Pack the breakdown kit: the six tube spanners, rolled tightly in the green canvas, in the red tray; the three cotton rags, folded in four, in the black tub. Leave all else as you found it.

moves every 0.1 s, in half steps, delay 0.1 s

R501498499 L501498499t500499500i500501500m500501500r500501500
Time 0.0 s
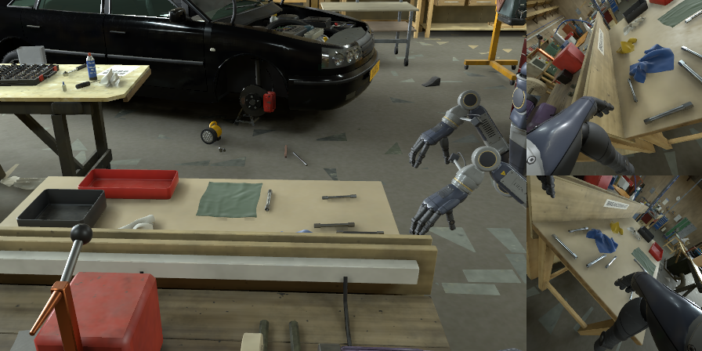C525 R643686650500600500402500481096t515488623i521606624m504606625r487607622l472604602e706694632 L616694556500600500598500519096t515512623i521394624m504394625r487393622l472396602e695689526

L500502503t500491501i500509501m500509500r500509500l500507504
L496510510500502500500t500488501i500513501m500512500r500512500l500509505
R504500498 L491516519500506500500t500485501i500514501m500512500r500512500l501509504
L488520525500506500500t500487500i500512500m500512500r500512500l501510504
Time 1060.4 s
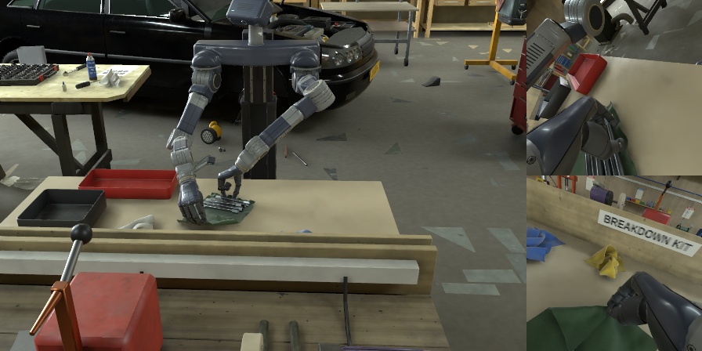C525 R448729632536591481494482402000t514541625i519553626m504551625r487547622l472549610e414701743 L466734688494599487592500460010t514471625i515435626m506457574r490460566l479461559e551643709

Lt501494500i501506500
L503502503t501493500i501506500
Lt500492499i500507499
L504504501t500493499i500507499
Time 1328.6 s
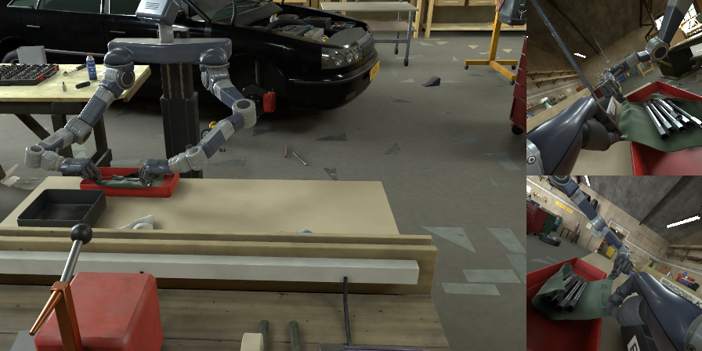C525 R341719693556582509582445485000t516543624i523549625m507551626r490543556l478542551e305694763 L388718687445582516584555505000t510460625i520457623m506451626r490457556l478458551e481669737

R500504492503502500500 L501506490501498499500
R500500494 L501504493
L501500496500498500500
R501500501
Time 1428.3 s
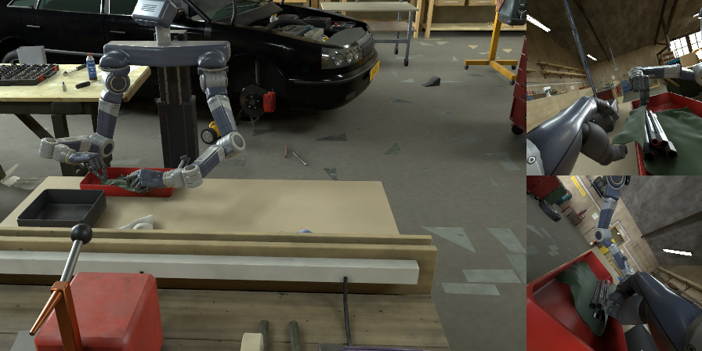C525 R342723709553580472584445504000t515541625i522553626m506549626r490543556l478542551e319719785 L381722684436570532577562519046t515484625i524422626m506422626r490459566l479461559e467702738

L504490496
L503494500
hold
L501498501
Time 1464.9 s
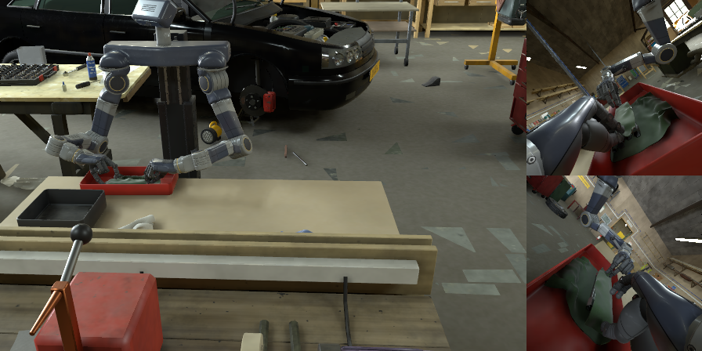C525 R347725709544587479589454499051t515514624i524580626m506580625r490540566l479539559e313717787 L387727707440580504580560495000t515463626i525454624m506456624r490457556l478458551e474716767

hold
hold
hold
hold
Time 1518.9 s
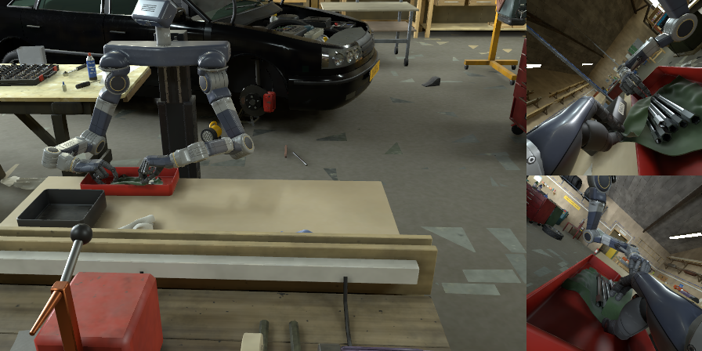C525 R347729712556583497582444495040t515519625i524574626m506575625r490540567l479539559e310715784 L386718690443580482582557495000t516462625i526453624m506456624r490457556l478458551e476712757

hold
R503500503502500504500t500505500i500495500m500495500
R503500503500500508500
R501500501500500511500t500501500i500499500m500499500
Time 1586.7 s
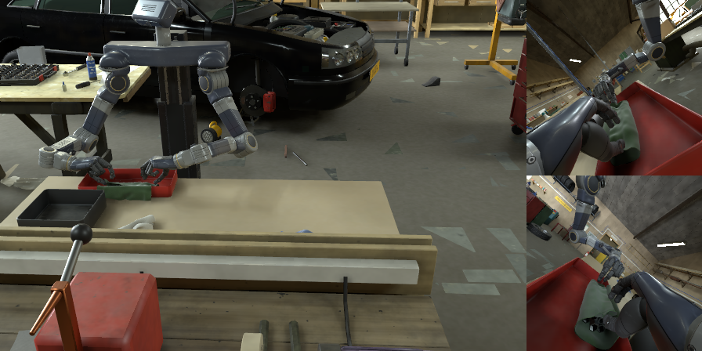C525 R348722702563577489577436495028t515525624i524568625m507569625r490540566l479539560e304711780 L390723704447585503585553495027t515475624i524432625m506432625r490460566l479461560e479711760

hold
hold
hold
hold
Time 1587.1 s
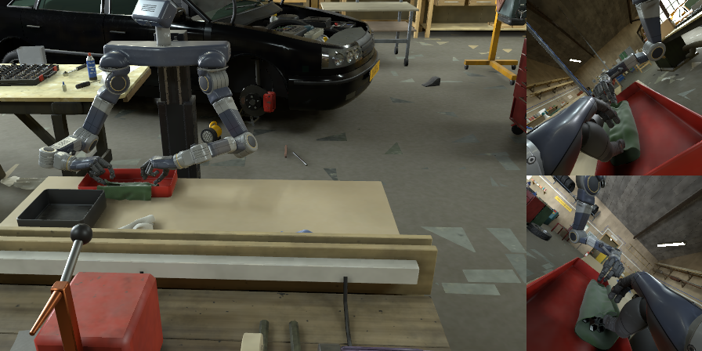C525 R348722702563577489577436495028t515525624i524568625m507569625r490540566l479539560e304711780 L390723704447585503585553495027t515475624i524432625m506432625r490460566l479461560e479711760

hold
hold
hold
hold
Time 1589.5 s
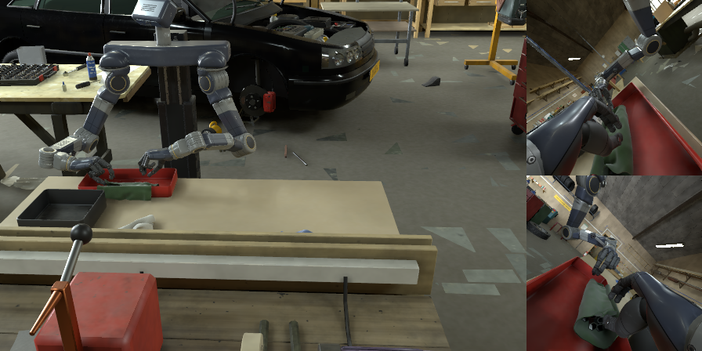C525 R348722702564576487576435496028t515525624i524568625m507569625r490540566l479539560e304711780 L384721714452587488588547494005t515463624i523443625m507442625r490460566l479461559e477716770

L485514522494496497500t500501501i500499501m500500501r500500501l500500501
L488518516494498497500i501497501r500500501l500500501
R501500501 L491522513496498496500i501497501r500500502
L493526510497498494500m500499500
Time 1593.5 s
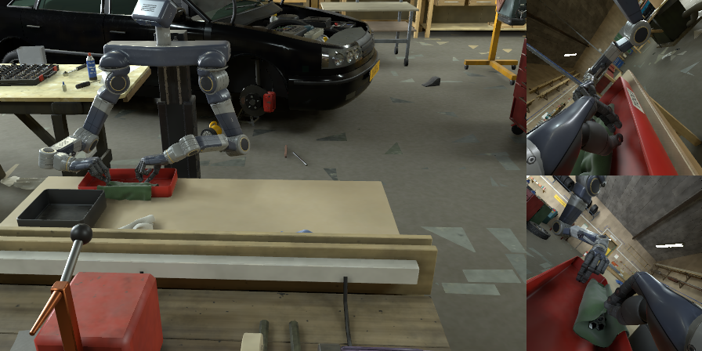C525 R348722702564576487576435496000t514543624i525547625m504550625r490541557l479541551e304711780 L379731718458589481591542495007t515464624i524442625m506442625r490460566l478461559e471720779

Rr500502499
hold
hold
hold
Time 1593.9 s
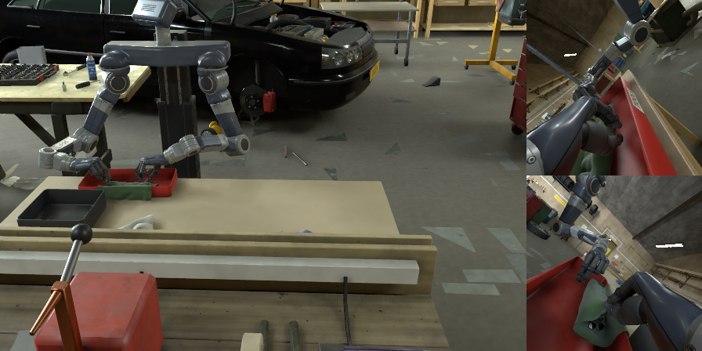C525 R348722702564576487576435496000t514543624i525547625m504550625r490543556l478542551e304711780 L379731718458589481591542495007t515464624i524442625m506442625r490460566l478461559e471720779

hold
hold
hold
hold
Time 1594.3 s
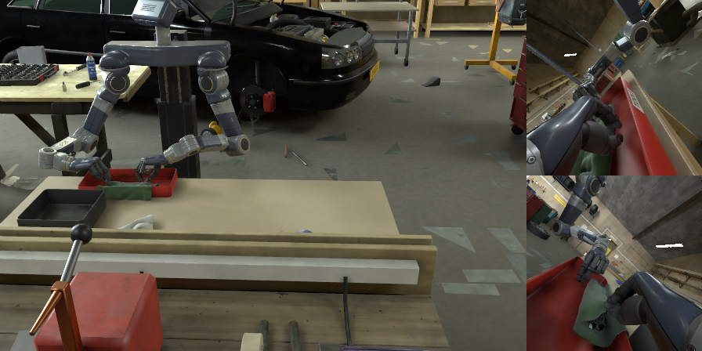C525 R348722702564576487576435496000t514543624i525547625m504550625r490543556l478542551e304711780 L379731718458589481591542494007t515464624i524442625m506442625r490460566l478461559e471720779

hold
hold
hold
hold
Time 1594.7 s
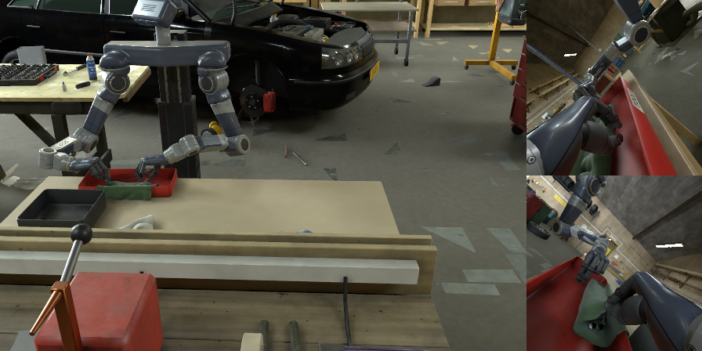C525 R348722702564576487576435496000t515544624i525547625m504549625r490543556l478542551e304711780 L379731718458589481591542495007t515464624i524442625m506442625r490460566l478461559e471720779

R500500500501500501500 L501500501
R497500497 L501502499
R496502496 L500502497
R496502496501498501500 L500502497
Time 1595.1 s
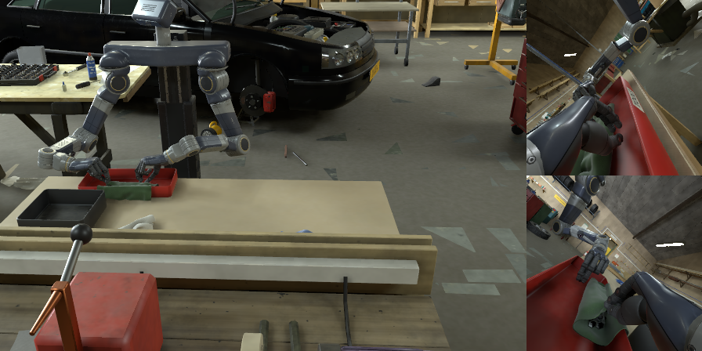C525 R347723701563576487576436495000t515544624i525547625m504549625r490543556l478542551e304711779 L379731718458589481591542495007t515464624i524442625m506442625r490460566l478461559e471719779

R497502497 L501500499
R497502497500498503500 L503500497
R496502496500498503500 L501502496
R496502496503500503500 L501502496
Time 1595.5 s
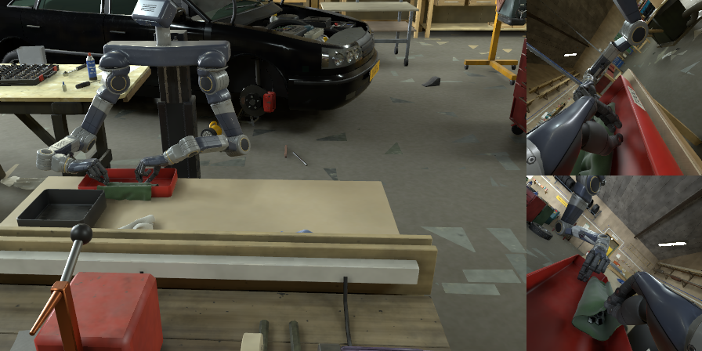C525 R346724700562577489578437496000t515544624i525547625m504549625r490543556l478542551e302709777 L379732716458589481591542495007t515464624i524442625m506442625r490460566l478461559e471719778

R497504497 L500502497
R497506497 L501500499
R496506499500498503500 L501500499
R496506499 L501502499
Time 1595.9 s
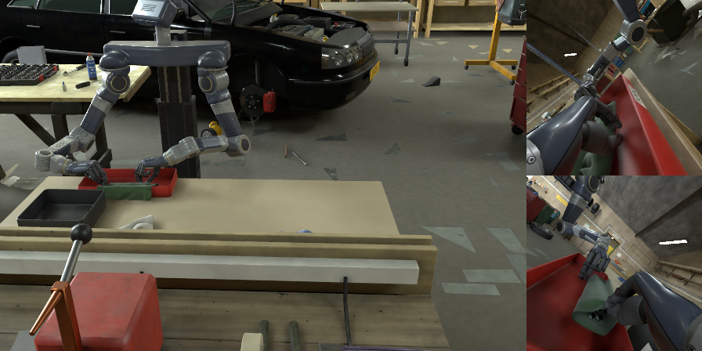C525 R345725699561578490578438495000t515544624i525547625m504549625r490543556l478542551e302709776 L379732716458589481591542495006t515464624i524442625m506442625r490460566l478461559e472719777

R497506497 L501502499
R499506499501500501500 L501502499
R497506500 L500502497
R497506500500500503500 Lt499502500
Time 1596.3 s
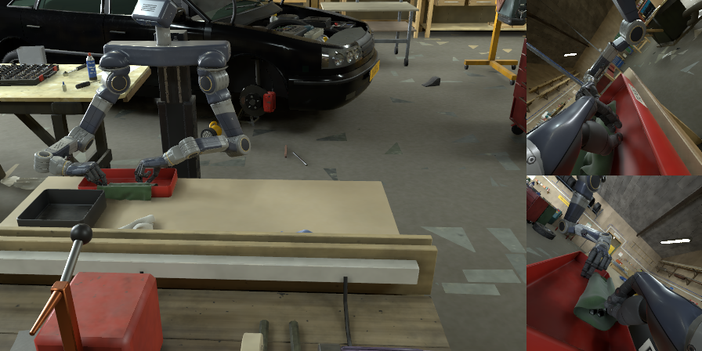C525 R344727699561579491579439495000t515544624i525547625m504549625r490543556l478542551e302708775 L379732715458589481591542494005t515463624i524442625m506442625r490460566l478461559e472719776

R499506499502498504500 L500502500t499503501
R500508500 L501502499
R500508500e491494498 Lt499504501
R500506500500500503500e493494499
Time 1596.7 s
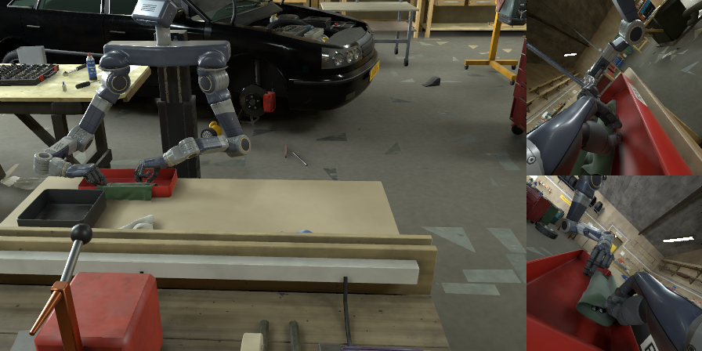C525 R344729698560580493580440495000t515544624i525547625m504549625r490543556l478542551e301707774 L379732715458589481591542494005t515462624i524442625m506442625r490460566l478461559e472719776

R499504501 L500502500t499505501
R501502501501500501500 Lt499505501
Lt499505501
hold
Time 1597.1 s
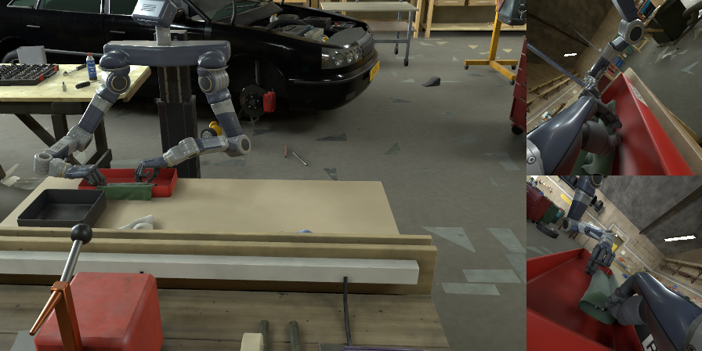C525 R344729698558581493581441495000t515544624i525547625m504549625r490543556l478542551e300707774 L379732715458589481591542494005t515463624i524442625m506442625r490460566l478461559e472719776

Lt499506501
hold
Lt499506502
Lt499506502
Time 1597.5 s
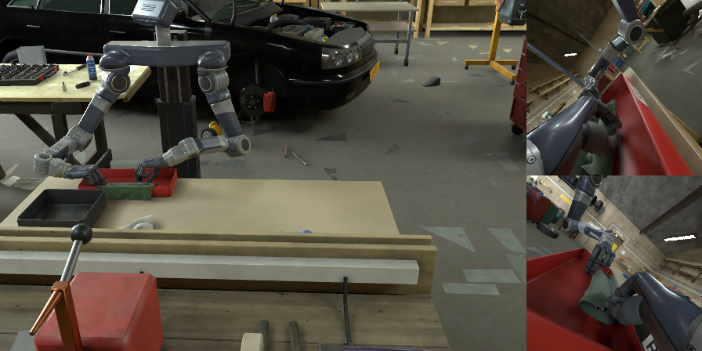C525 R344729698558581493581441495000t515544624i525547625m504549625r490543556l478542551e300707774 L379732715458589481591542494006t515463624i524442625m506442625r490460566l478461559e472719776

hold
Lt499507502
hold
hold
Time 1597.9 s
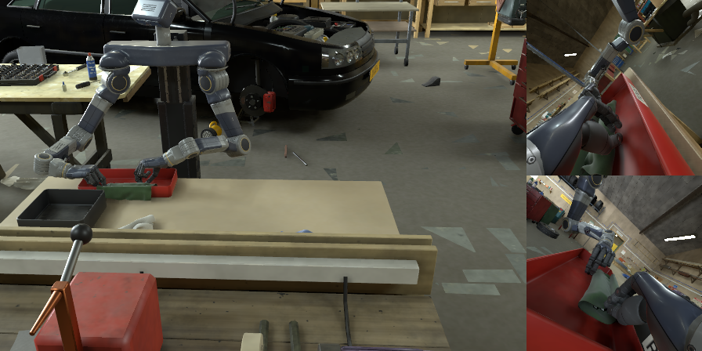C525 R344729698558581493581441495000t515544624i525547625m504549625r490543556l478542551e300707774 L379732715458589481591542494006t515463624i524442625m506442625r490460566l478461559e472719776

hold
Lt499508501
hold
hold
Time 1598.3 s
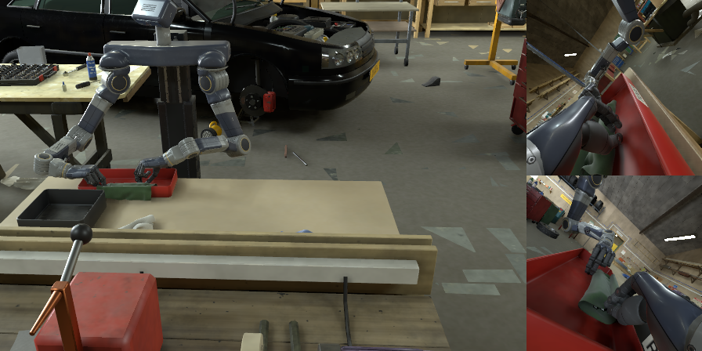C525 R344729698558581493581441495000t515544624i525547625m504549625r490543556l478542551e300707774 L379732715458589481591542494006t515464624i524442625m506442625r490460566l478461559e472719776

hold
Rt503524489m501489494
Rt502513494i497497498m501497497r500499502l500500501 Lt499508502
Rt501496499i499508501m502507500r500499503l501498505
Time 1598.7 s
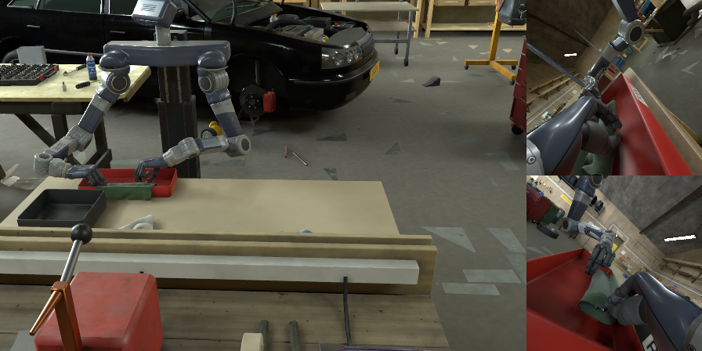C525 R344729698558581493581441495000t514544624i525548625m502549624r490542556l478542551e300707774 L379732714458589481591542494007t514464624i524442625m506442625r490460566l478461559e472719776

Rt501486500i499516501m503514501r500499506l501498507
Rt501483501i499515500m502514501r500499505 Lt501508502
Ri498513499m502510500l500499504
Rt500496500i499509499m501503500r500500502l500500502
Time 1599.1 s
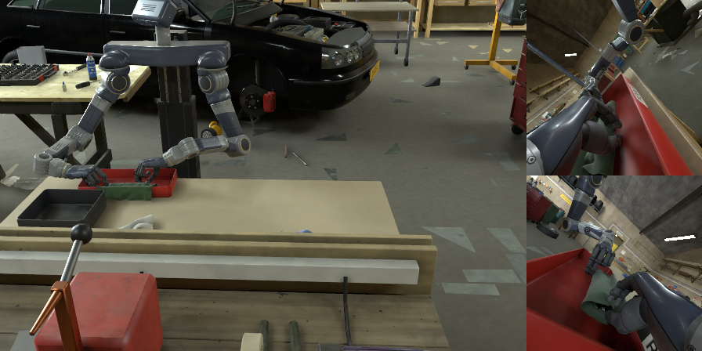C525 R344729698558581493581441495020t515529624i524564625m506565625r490541563l479539559e300707774 L379732714458589481591542494007t514464624i524442625m506442625r490460566l478461559e472719776

Rr500500502l500500501
Rt500501500
Ri500500501r500500502
Ri500496501 Lt501508501
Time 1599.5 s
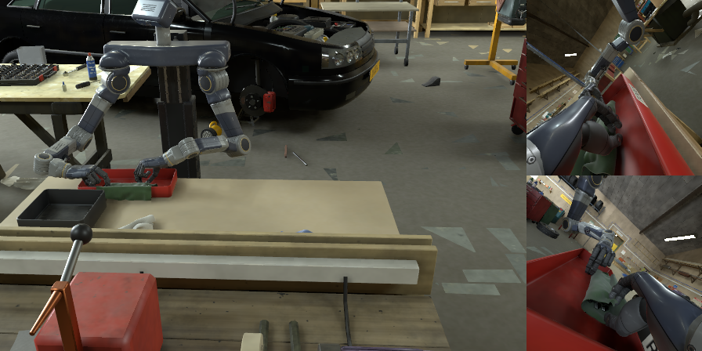C525 R344729698558581493581441495023t515529624i523569625m506565625r490541565l479539560e300707774 L379732714458589481591542494007t514464624i524442625m506442625r490460566l478461559e472719776

Rr500499501
Ri501496500
Lt502508502
hold
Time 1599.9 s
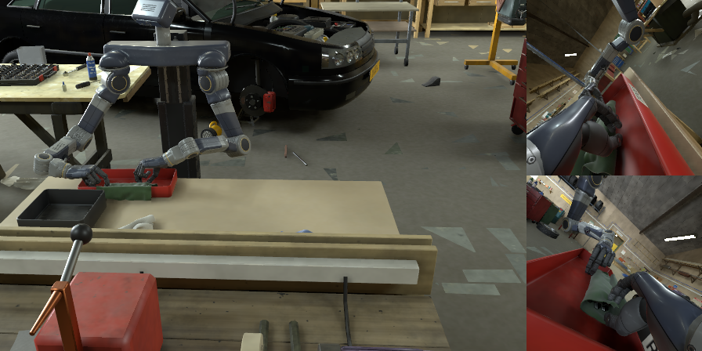C525 R344729698558581493581441495020t515529624i524564625m506565625r490540566l479539560e300707774 L379732714458589481591542494007t515464624i524442625m506442625r490460566l478461559e472719776

hold
hold
hold
R496494504 L503502506t502518501i500491500m500491500
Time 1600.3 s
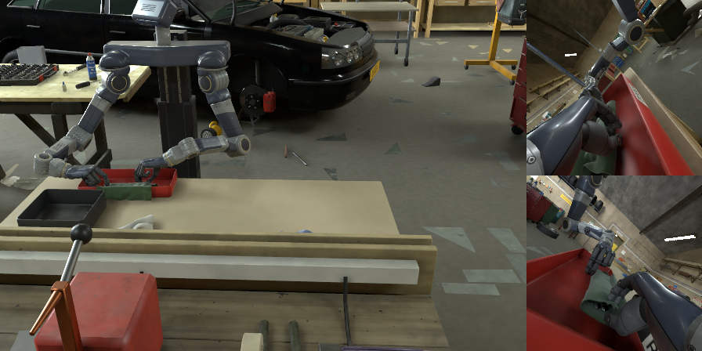C525 R344729698558581493581441495020t515529624i524564625m506565625r490540566l479539560e300707774 L379732714458589481591542494007t515464624i524442625m506442625r490460566l478461559e472719776

R489488506 L505500510t502524501i500487500m500487500
R486484506 L510494509503502500500t502525500
R489482506500498503500 L514488508506504503500t503522500
R492484506502498504500 L517482505507504504500t503517500
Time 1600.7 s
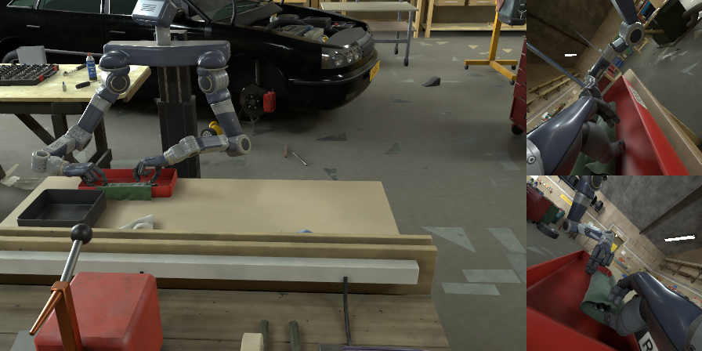C525 R341726699558581494581442495020t515529624i524564625m506565625r490540566l479539560e299706775 L380730716457589483590543494038t515483624i524430625m506429625r490460566l478461559e472719776

R493486505502500504500 L520478499509504505500t502510500
R495484506502500504500 L518476498509504505500t499497501
R495484506502498504500 L517474499509504505500t498488500
R496486504 L518474498509504505500t498486500
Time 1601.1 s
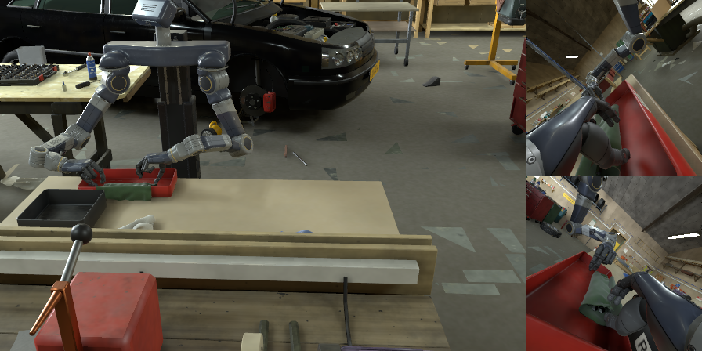C525 R339724700555583495583445495020t515529624i524564625m506565625r490540566l479539560e298705775 L384725716453588490588546494042t516487625i524429625m506429625r490460566l478461559e475717773

R496486504501498501500 L520476496509504505500
R494486503503498503500 L521480492509504505500
R493486505503498503500 L519482488509506505500
R493486505504498501500 L521486484507506504500
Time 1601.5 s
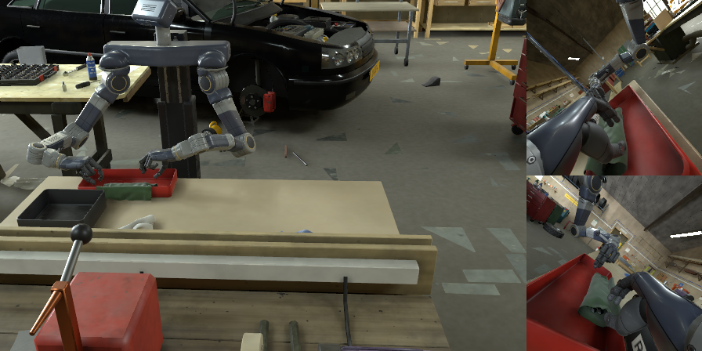C525 R338721701554584497584446495020t515529624i524564625m506565625r490540566l479539560e296703774 L388721714450586498586550495033t515478624i524429625m506429625r490460566l478461559e478715769

R494488503504498498500 L522490482509504502500
R494488503504496498500 L520490481509504502500
R495488506 L520490481506504503500
R493488505504498501500 L522490479506504503500
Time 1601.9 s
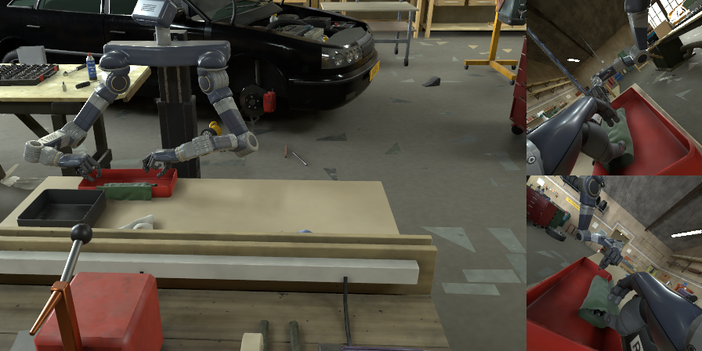C525 R336718701554584501584446496020t515529624i524564625m506565625r490540566l479539560e295702772 L392718709448585504585552495033t515478624i524429625m506429625r490460566l478461559e481712763

R494488503504498501500 L520492481509504502500e514482473
R494490503503498500500 L519492482507504501500
R494490503503498500500 L518492484506504503500
R497492503503498500500 L514492488
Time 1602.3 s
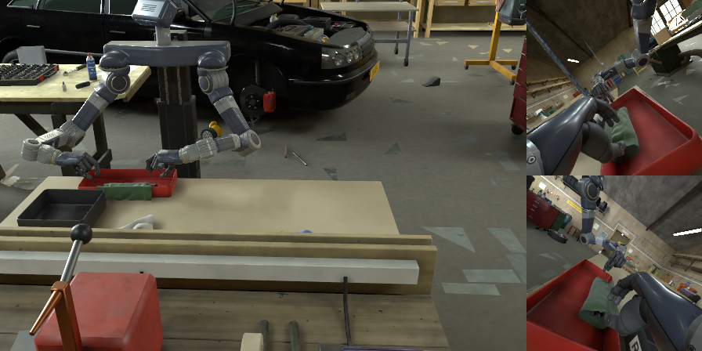C525 R334716702554584504584446495020t515529624i524564625m506565625r490540566l479539560e294700771 L397717705447584511584554495033t515478624i524429625m506429625r490460566l478461559e483708758

R499494504 L508496494501502501500
L504498498
hold
hold
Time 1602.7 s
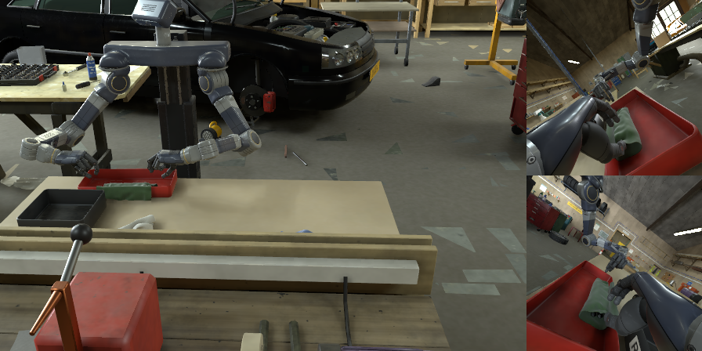C525 R334716702554584505584446495020t515529624i524564625m506565625r490540566l479539560e293700771 L398716704447584512584554494033t515478624i524429625m506429625r490460566l478461559e483708757

hold
hold
hold
hold
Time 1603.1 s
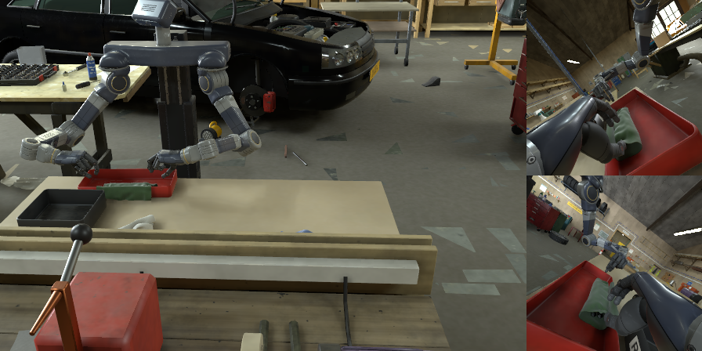C525 R334716702554584505584446495020t515529624i524564625m506565625r490540566l479539560e293700771 L397716704447584512584554494033t515478624i524429625m506429625r490460566l478461559e483708757

hold
hold
hold
hold
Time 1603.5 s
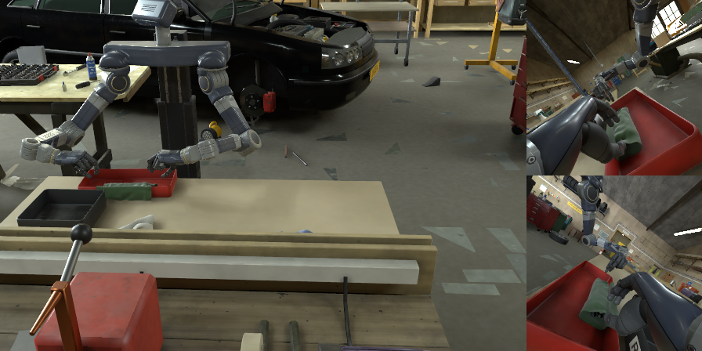C525 R334716702554584505584446495020t515529624i524564625m506565625r490540566l479539560e294700771 L397716704447584512584554494033t515478624i524429625m506429625r490460566l478461559e483708757

hold
hold
hold
hold
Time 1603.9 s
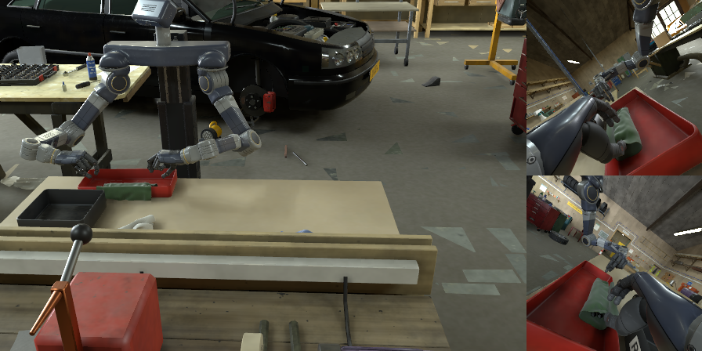C525 R334716702554584505584446495020t515529624i524564625m506565625r490540566l479539560e294700771 L397716704447584512584554494033t515478624i524429625m506429625r490460566l478461559e483708757

hold
hold
hold
hold
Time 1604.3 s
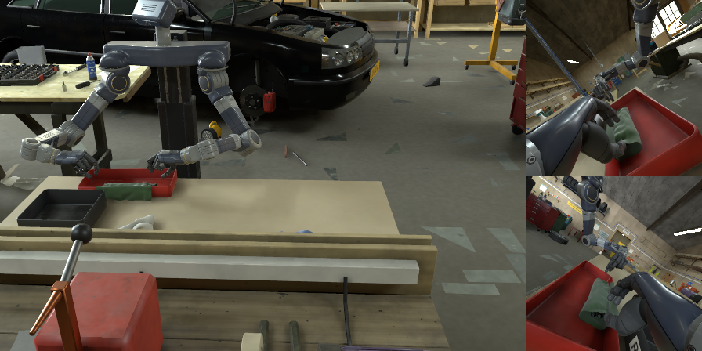C525 R334716702554584505584446495020t515529624i524564625m506565625r490540566l479539560e294700771 L397716704447584512584554494033t515478624i524429625m506429625r490460566l478461559e483708757

hold
hold
hold
hold
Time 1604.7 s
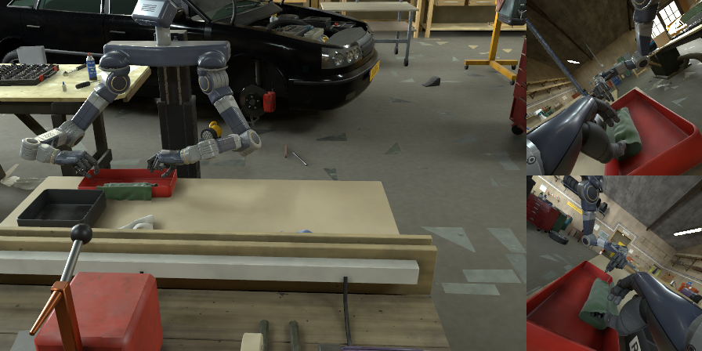C525 R334716702554584505584446495020t515529624i524564625m506565625r490540566l479539560e294700771 L397716704447584512584554494033t515478624i524429625m506429625r490460566l478461559e483708757

hold
hold
hold
hold
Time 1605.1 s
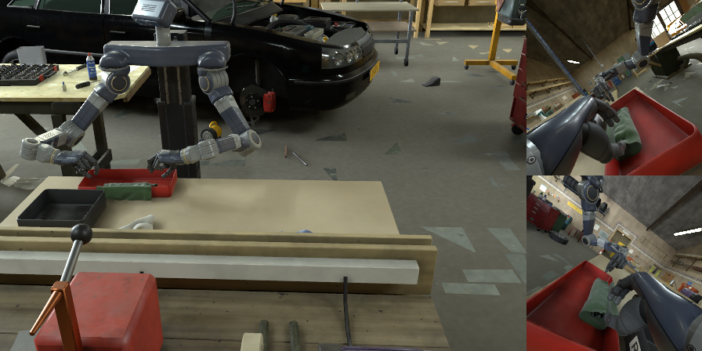C525 R334716702554584505584446495020t515529624i524564625m506565625r490540566l479539560e294700771 L397716704447584512584554494033t515478624i524429625m506429625r490460566l478461559e483708757

hold
hold
hold
hold
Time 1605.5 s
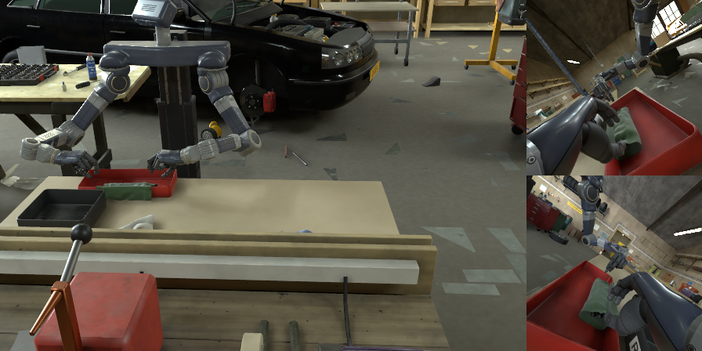C525 R334716702554584505584446495020t515529624i524564625m506565625r490540566l479539560e294700771 L397716704447584512584554494033t515478624i524429625m506429625r490460566l478461559e483708757

hold
hold
hold
hold
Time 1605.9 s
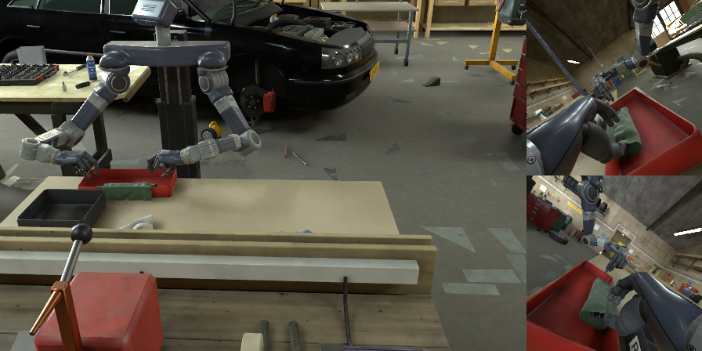C525 R334716702554584505584446495020t515529624i524564625m506565625r490540566l479539560e294700771 L397716704447584512584554494033t515478624i524429625m506429625r490460566l478461559e483708757

hold
hold
hold
hold
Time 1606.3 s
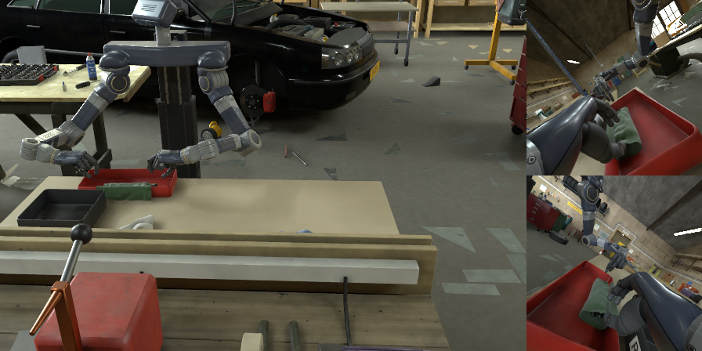C525 R334716702554584505584446495020t515529624i524564625m506565625r490540566l479539560e294700771 L397716704447584512584554494033t515478624i524429625m506429625r490460566l478461559e483708757

hold
hold
hold
hold
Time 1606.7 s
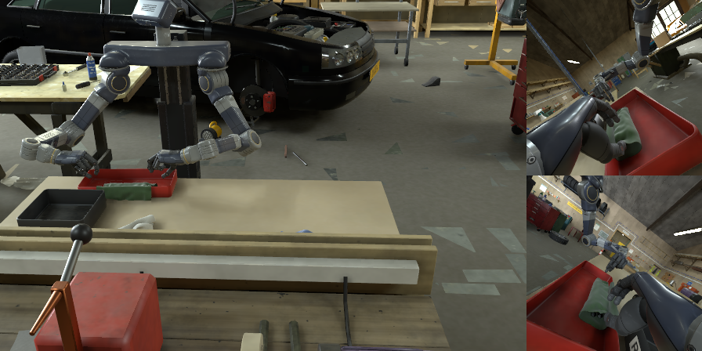C525 R334716702554584505584446495020t515529624i524564625m506565625r490540566l479539560e294700771 L397716704447584512584554494033t515478624i524429625m506429625r490460566l478461559e483708757

hold
hold
hold
hold
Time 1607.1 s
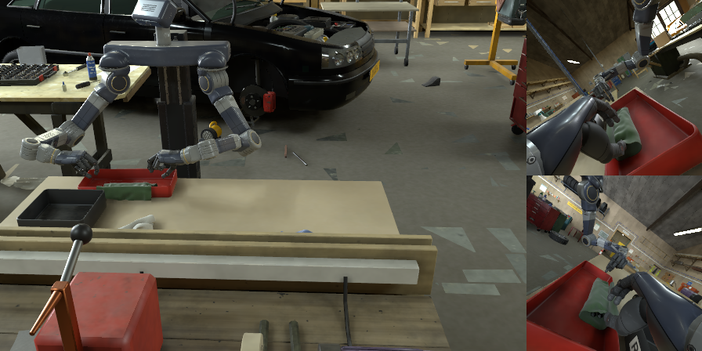C525 R334716702554584505584446495020t515529624i524564625m506565625r490540566l479539560e294700771 L397716704447584512584554494033t515478624i524429625m506429625r490460566l478461559e483708757

R498496493500498500500t500498500i500503500m500502500 L505498491501502499500
R495492485500494500500t500494500i500507500m500506500 L508498477501506499500
R493488478500492500500e490470464 L509496467501510501500
R493488472499492499500e491466459 L510496460501514501500
